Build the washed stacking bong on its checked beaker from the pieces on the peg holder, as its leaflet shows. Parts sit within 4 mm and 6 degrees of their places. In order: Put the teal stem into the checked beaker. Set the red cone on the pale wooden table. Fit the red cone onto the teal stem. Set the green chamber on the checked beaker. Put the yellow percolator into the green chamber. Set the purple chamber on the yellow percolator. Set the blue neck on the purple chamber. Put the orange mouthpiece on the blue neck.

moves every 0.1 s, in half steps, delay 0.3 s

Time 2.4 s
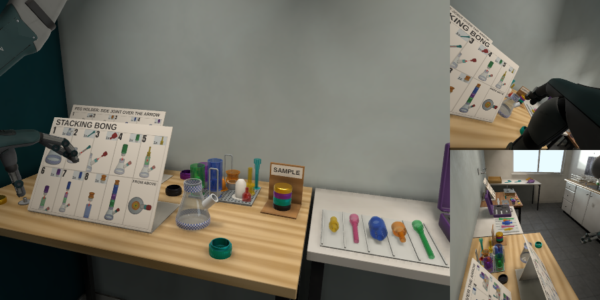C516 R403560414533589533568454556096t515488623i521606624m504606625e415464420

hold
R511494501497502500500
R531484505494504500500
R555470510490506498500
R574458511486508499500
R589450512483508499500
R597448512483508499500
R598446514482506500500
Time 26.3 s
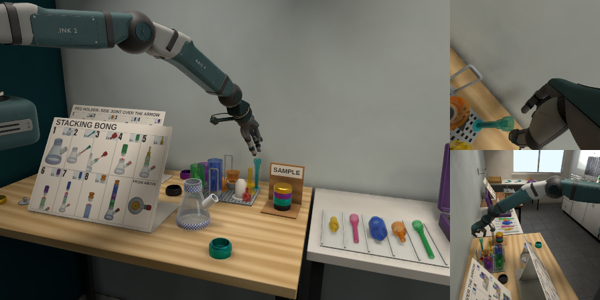C516 R524581531531594486540500592021t515522624i515572625m506543575e441490458

hold
hold
hold
Rt500505500i500495500
R500500500
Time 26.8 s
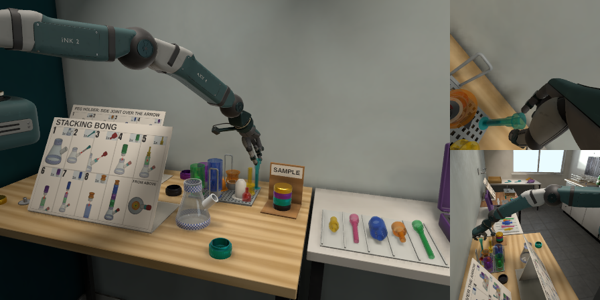C516 R525587531531594486540500592021t515522624i515572625m506543575e442496457

Rt500505500
Rt500504500i500495500
Rt500504500i500495500
Rt500504500i500495500
Rt500501499i500498499
Rt501506498i501494498m500500498
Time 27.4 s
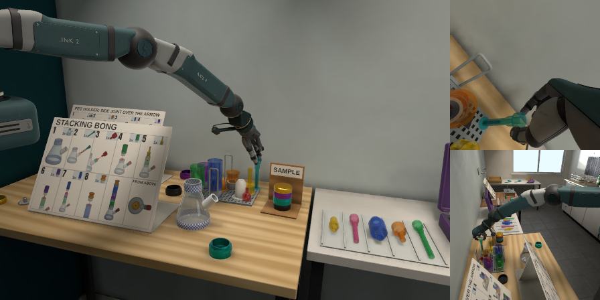C516 R525587531531594486540500592013t515527624i515567625m506543575e442496457

Rt501510497i501490497m500500497
Rt501512497i501490497
R500496500m500500497
R500478500i502490497m500500497
R500456500m500500497
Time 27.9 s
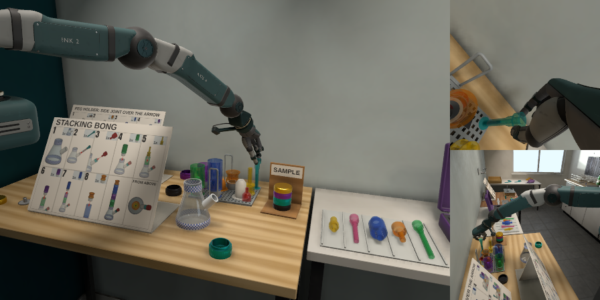C516 R525587531531594486540500592010t515529624i515564625m506543573e442496457

R500436500m500500497
R496428495501502502500
R484432483500506509500m500500497
R472444466496510517500
R458468449494516522500m500500497
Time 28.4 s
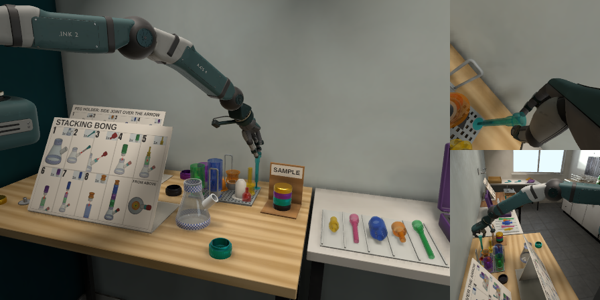C516 R525577531531594486540500592010t515529624i516564625m507544568e441485457

R450490437492520527500
R455502428491524530500
R467506425491526530500t502511497m500501498
R479508422490528528500
R489510420490530526500
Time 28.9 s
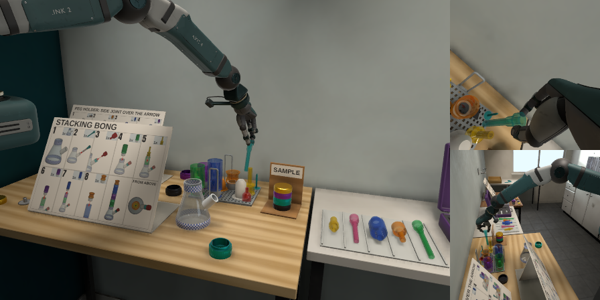C516 R515568519513597480551511586010t515529624i516564625m507544565e439466453

R500510419491530524500
R506512419493532523500
R508512418492532521500
R511510419492532521500
R511506421492530521500
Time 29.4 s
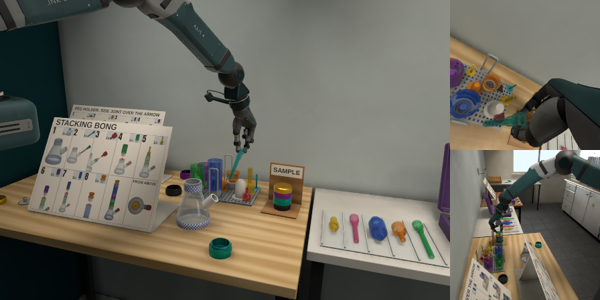C516 R510570499485595473566530569010t515529624i516564625m507545563e443462446

R511504421492532521500
R509502422492532521500
R509500422492532521500
R508498424491532519500
R507496427491532519500
